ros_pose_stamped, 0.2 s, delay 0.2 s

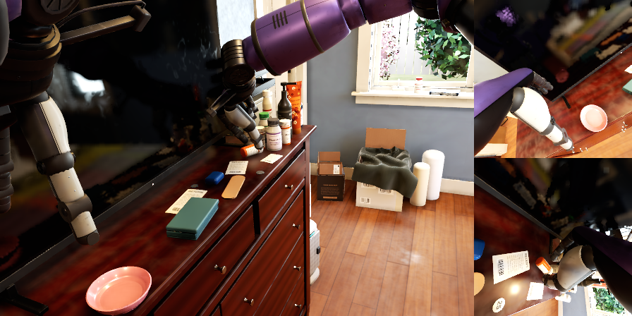R 778 -872 53, -24 -40 -88, 86 -50 -1, 32, tips 26 41 218, 27 122 219, 11 76 130, -17 70 116, -38 69 104. L 738 -111 209, 0 0 -100, -100 0 0, 168, tips 26 19 216, 37 -182 218, 7 -183 219, -22 -184 213, -49 -181 180. Camera 263 145 452, 45 -81 -37, -89 -46 -8
right_pose: {position: {x: 0.7781, y: -0.8722, z: 0.0529}, orientation: {x: 0.840, y: 0.485, z: -0.213, w: 0.116}}
right_gripper: {position: 0.0318}
right_thumb: {thumb_x: 0.0262, thumb_y: 0.0412, thumb_z: 0.2176}
right_index: {index_x: 0.0266, index_y: 0.1225, index_z: 0.2194}
right_middle: {middle_x: 0.0110, middle_y: 0.0759, middle_z: 0.1303}
right_ring: {ring_x: -0.0173, ring_y: 0.0704, ring_z: 0.1160}
right_little: {little_x: -0.0375, little_y: 0.0686, little_z: 0.1042}
left_pose: {position: {x: 0.7376, y: -0.1109, z: 0.2091}, orientation: {x: -0.707, y: 0.707, z: -0.001, w: 0.000}}
left_gripper: {position: 0.1680}
left_thumb: {thumb_x: 0.0264, thumb_y: 0.0185, thumb_z: 0.2162}
left_index: {index_x: 0.0368, index_y: -0.1825, index_z: 0.2183}
left_middle: {middle_x: 0.0070, middle_y: -0.1830, middle_z: 0.2192}
left_ring: {ring_x: -0.0219, ring_y: -0.1839, ring_z: 0.2128}
left_little: {little_x: -0.0491, little_y: -0.1808, little_z: 0.1800}

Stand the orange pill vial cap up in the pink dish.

right_pose: {position: {x: 0.7760, y: -0.8811, z: 0.0329}, orientation: {x: 0.839, y: 0.488, z: -0.207, w: 0.122}}
right_gripper: {position: 0.0319}
right_thumb: {thumb_x: 0.0263, thumb_y: 0.0409, thumb_z: 0.2176}
right_index: {index_x: 0.0264, index_y: 0.1222, index_z: 0.2198}
right_middle: {middle_x: 0.0108, middle_y: 0.0761, middle_z: 0.1309}
right_ring: {ring_x: -0.0174, ring_y: 0.0706, ring_z: 0.1164}
right_little: {little_x: -0.0371, little_y: 0.0686, little_z: 0.1040}
left_pose: {position: {x: 0.7377, y: -0.1108, z: 0.2089}, orientation: {x: -0.707, y: 0.707, z: 0.000, w: 0.000}}
